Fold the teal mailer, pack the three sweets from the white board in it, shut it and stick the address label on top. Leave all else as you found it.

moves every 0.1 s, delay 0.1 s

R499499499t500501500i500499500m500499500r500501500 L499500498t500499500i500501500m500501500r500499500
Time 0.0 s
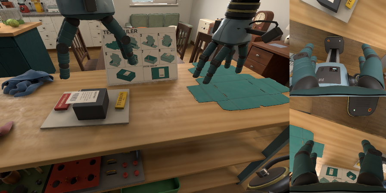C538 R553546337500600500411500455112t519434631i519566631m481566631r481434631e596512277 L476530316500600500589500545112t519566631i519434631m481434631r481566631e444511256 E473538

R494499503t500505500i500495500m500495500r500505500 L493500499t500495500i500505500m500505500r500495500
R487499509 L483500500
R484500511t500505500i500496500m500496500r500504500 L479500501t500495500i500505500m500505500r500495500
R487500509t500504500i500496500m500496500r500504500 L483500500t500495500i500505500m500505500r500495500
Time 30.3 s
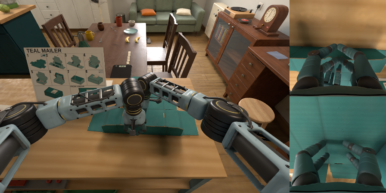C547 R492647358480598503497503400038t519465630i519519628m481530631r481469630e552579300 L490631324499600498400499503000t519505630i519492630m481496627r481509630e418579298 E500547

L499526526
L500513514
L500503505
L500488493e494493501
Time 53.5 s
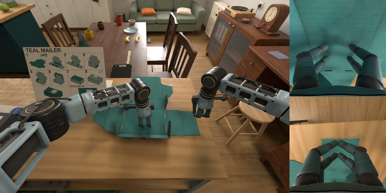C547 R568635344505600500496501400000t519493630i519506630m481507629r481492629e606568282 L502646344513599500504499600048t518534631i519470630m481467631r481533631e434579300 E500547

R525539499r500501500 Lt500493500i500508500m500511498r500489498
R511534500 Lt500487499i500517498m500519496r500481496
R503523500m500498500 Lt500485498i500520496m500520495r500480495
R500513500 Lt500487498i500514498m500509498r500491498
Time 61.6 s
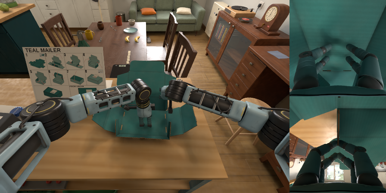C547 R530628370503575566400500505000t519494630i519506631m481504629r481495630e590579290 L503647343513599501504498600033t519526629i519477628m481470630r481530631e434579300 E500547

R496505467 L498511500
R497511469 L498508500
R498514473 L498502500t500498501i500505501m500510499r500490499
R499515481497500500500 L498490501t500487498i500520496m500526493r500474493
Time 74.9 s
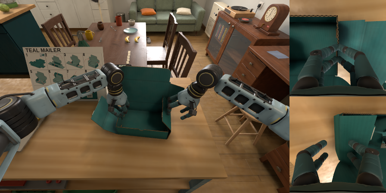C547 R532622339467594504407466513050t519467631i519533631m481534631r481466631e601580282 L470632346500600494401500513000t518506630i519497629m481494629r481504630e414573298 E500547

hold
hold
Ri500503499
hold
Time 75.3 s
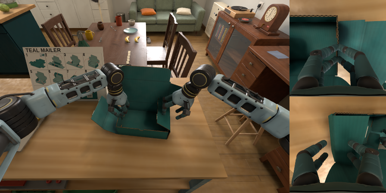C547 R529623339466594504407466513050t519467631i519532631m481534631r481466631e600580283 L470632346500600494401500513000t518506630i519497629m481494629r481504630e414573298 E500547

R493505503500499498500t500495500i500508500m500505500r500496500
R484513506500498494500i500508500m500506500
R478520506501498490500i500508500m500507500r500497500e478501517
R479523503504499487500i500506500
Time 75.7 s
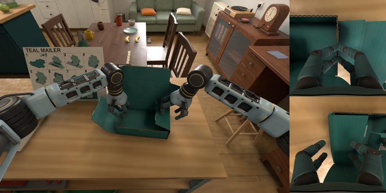C547 R527624340469595504406468511059t519462631i519538630m481537631r481463631e599581284 L470632346500600494401500513000t518506630i519497629m481494629r481504630e414573298 E500547

R484523500508500484500
R491523499514502482500i500499501m500503501
R496522500518502482500t500505501i500494501m500496501r500504500
R499519501520503483500m500495500
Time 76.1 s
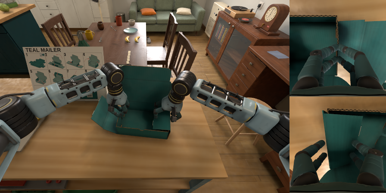C547 R524632340487598515401486510062t519463631i519540631m481540631r481463631e593581288 L470632346500600494401501513000t518506630i519497629m481494629r481503630e414573298 E500547

R501516502520503486500i500495500r500504500
R502513502520503489500t500502500i500499500m500495500
R503511501519502491500t500505500i500501500m500495500r500505500
R503509501518501493500t500505500m500495500r500505500
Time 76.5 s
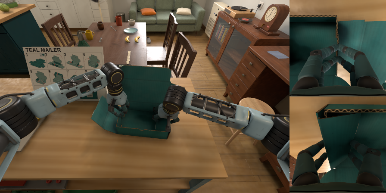C547 R524636341500594533401496511054t519467631i519537631m481535631r481466631e592582288 L470632346500600494401501513000t518506630i519497629m481494629r481503630e414573298 E500547

R503507501517501495500t500505500m500495500r500505500
R503506501517501496500m500495500r500504500
R503505502516500497500t500506498i500490499m500492498r500508498
R504504502515500497500
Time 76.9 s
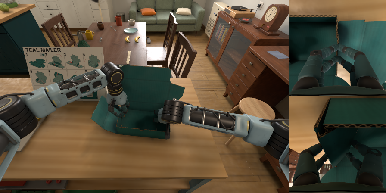C547 R526638341506585552401500511050t519473631i519539631m481528631r481473631e593585286 L470632346500600495401501513000t518506630i519497629m481494629r481503630e414573298 E500547

R504503503514500498500t500506498i500487499m500493498r500508498
R505502502514501497500i500488499m500494499r500506499
R505501503513501498500t500503500
R505501503512501497500t500503500i500490499m500496500r500503500
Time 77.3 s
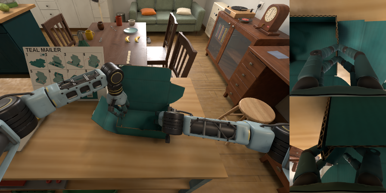C547 R527638341508577563401501512039t519479629i519534631m481522629r481480629e594586285 L470632346500600495401501513000t518506630i519497629m481494629r481504630e414573298 E500547

R505501503510501498500t500503500i500490499m500497500r500503500
R504500502509501498500t500503500i500490499m500497500r500503500
R504500503508501498500t500503500i500489499m500497500r500504500
R504500503508501498500t500504500i500488498m500495499r500505499
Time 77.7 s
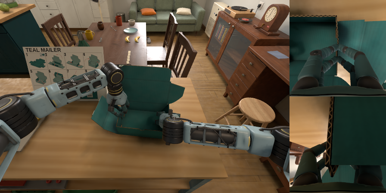C547 R528638342510570571401501513031t519482629i519530631m481518629r481483629e595587284 L470632346500600495401501513000t518506630i519497629m481494629r481504630e414573298 E500547

R503500503506501498500t500505500i500487498m500494499r500506499
R503501502t500506499i500486497m500493498r500507498
R502501502502501499500t500506499i500485497m500491498r500508498
Rt500506498i500483496m500490497r500508497
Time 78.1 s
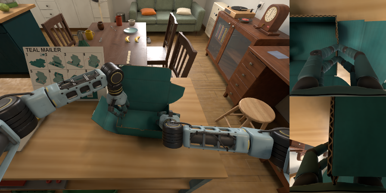C547 R528637342511565575401502513022t519488629i519526631m481515629r481489628e595588283 L470632346500600495401501513000t518506630i519497629m481494629r481504630e415573298 E500547

Ri500483495m500489496r500508497
Rt500505498i500482495m500488495r500509496
Rt500506497i500481494m500487494r500511495
R503501502499501499500t500503499i500490498m500493498r500505498
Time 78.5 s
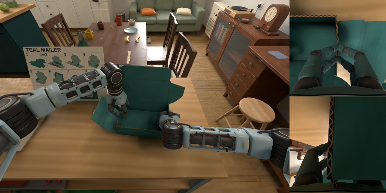C547 R528637342512564576401502514018t519490629i519524631m481514629r481490628e595588283 L470632346500600495401501513000t518506630i519497629m481494629r481504630e415573298 E500547

R504501502499502498500t500499500i500501500m500501500r500499500
R505501502499503497500t500497500i500503500m500502500r500497500
R506501503499504496500t500495501i500504500m500504500r500495501
R506502503499505496500t500490501i500505500m500506500r500491501
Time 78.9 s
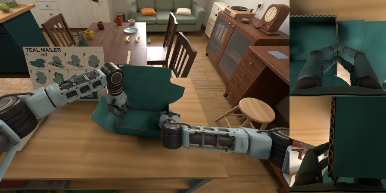C547 R529637342514564575401503515024t519488629i519528631m481517630r481488628e594588283 L470632346500600495401501513000t518506630i519497629m481494629r481504630e414573298 E500547

R507502503499506495500t500490502i500504500m500507501r500490502
R507503502499506495500t500492501m500507501r500491502
R506505502499505495500t500495501m500506501r500494502
R505508502r500496501
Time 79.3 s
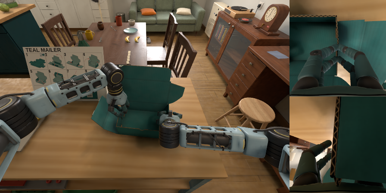C547 R531637342520564574402508520042t519477630i519536631m481526631r481478630e593589284 L470632346500600495401501513000t518506630i519497629m481494629r481504630e414573298 E500547

R504511502m500502501
R504513502499502498500i500495500
R504515502i500493500m500499500r500499500
R504516502499501499500t500499500i500492500m500497500e497502500
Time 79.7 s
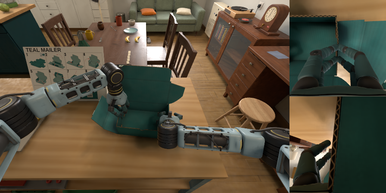C547 R531639342523564573403510523046t519476631i519538631m481530632r481476631e591590285 L470632346500600495401501513000t518506630i519497629m481494629r481504630e415573298 E500547

R503518502i500491500m500496500
R503520502i500490500m500495500
R502522503
R502522503i500491499m500495499
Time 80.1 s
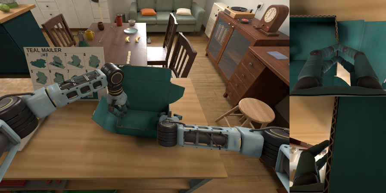C547 R531641342523567570403509523042t519475631i519533631m481527632r481475631e591590286 L470632347500600495401501513000t517506630i519497629m481494629r481504630e415573298 E500547

hold
Rm500497499
Ri500498500m500499500
Ri500500501m500501500
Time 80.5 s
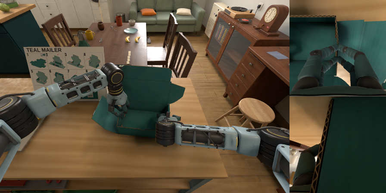C547 R530642342524569568403510523037t519475631i519528630m481524631r481475631e590590286 L470632347500600495401501513000t517506630i519497629m481494629r481503630e415573298 E500547

hold
Ri500502500
R506510504506499499500i500502500
R505506502502498500500i500502500
R504504502497497502500t500504500i500499500m500495500r500505500
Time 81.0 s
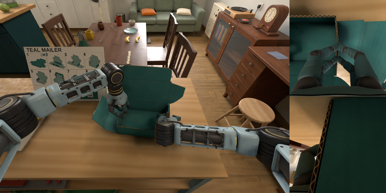C547 R530642342524569568403511524039t519475631i519530631m481525631r481475631e590591286 L470632347500600495401501513000t517506630i519497629m481494629r481503630e415573298 E500547

R503502502492496504500i500499500m500495500
R502502503489495506500t500504500i500499500m500501500
R500501504486494508500t500504500m500501500r500505500
R499502504484494509500t500504500r500505500
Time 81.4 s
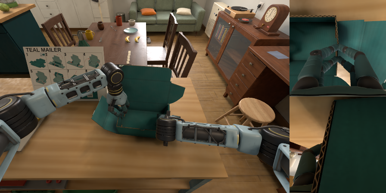C547 R530642341520576561402509520035t519479631i519530631m481525631r481480631e591589285 L470632346500600495401501513000t517506630i519497629m481494629r481504630e415573298 E500547

R496501504484495510500t500504500
R496501504487496508500t500504500r500505500
R496501503491497506500t500504500r500505500
R496501503t500504500
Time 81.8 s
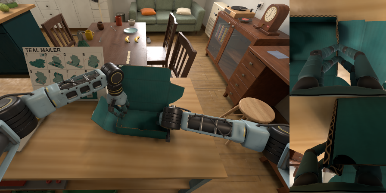C547 R529643341510586551401503515031t519483631i519530631m481525631r481484631e593587285 L470632346500600494401501513000t517506630i519497629m481494629r481504630e414573298 E500547

R497501502497498502500t500504500r500505500
R497501502498499501500t500504500r500505500
Rt500504500r500499500
Rt500505498i500490498m500490498r500509496
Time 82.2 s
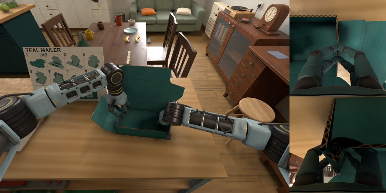C547 R528643342507588547401501513027t519488631i519530631m481525631r481488631e593587285 L470632346500600494401501513000t517506630i519497629m481494629r481504630e414573298 E500547

Rt500516491i500470489m500471488r500528484
Rt500527483i500455477m500457475r500541469
Rt500528481i500459475m500461474r500541465
Rt500524484i500470481m500467478r500538467
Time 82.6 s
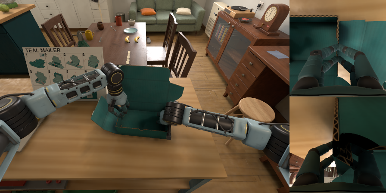C547 R528643342507588546401501513003t519494628i519513627m481513628r481494629e592587285 L470632346500600494401500513000t517506630i519497629m481494629r481504630e413573298 E500547

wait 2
Ri500470480
hold
R496501500500500500500t500513493i500483492m500482491r500522487
R497500500500501498500t500501500i500500501m500501500r500501500
R499500499501501496500t500498500i500502500m500502500r500498500
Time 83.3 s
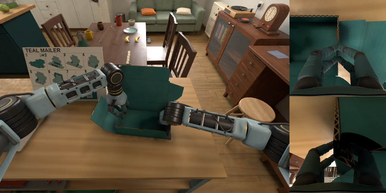C547 R528643342507588547401501513003t519494628i519513627m481513628r481494629e592587285 L470632346500600494401500513000t517506630i519497629m481494629r481504630e413573298 E500547

R501500499501502494500t500496500i500504500m500504500r500496500
R503500499501503494500t500487501i500511501m500510501r500486500
R504501500501503494500t500484502i500515503m500513502r500482501
R505501500501503494500i500517503r500486501
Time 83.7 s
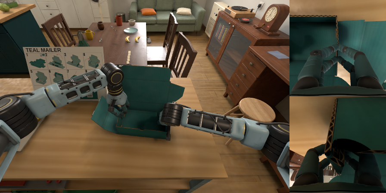C547 R529643341513587547401506515020t519485629i519521628m481520629r481486630e592587286 L470632346500600494401501513000t517506630i519497629m481494629r481504630e414573298 E500547

R505501501502503494500t500494501i500515502m500506502r500493501
R504501501504503494500i500511502m500501501
R503501501507503495500i500499501
R503501501511502496500i500491500
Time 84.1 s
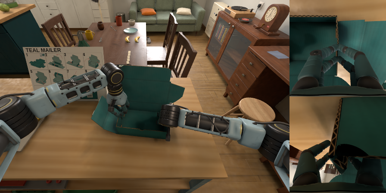C547 R531643341519585549402511518045t519475631i519536631m481529631r481475631e590587287 L470632346500600495401501513000t517506630i519497629m481494629r481504630e414573298 E500547

R503501501515501496500i500488499e501502498
R502501501518500497500i500490499m500497500
R501502501519500498500i500492499m500497500
R500504501518500498500m500497500
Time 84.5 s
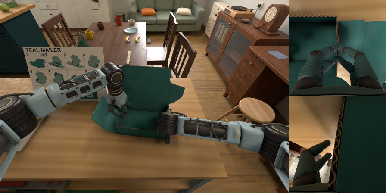C547 R532643342523575561403512522036t519475631i519528631m481528631r481475631e591588286 L470632346500600495401501513000t517506630i519497629m481494629r481504630e414573298 E500547

R500507501515500498500i500494500
R499511500512500498500
R498514500i500494499
R497516500i500494499
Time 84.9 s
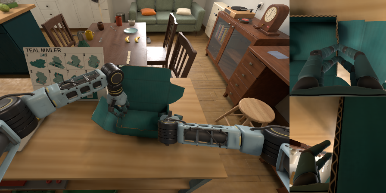C547 R532641343523569569403509523035t519475631i519526632m481527631r481475631e591589285 L470632346500600495401501513000t517506630i519497629m481494629r481504630e414573298 E500547

R498517500
hold
Rm500501500
hold
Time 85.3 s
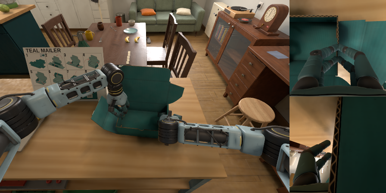C547 R531642343520570568403507522033t519475631i519524631m481526631r481475631e591589285 L470632346500600495401500513000t517506630i519497629m481494629r481504630e414573298 E500547

Rm500499500
hold
R500511500i500497499
R501503499
R502497498509503494500
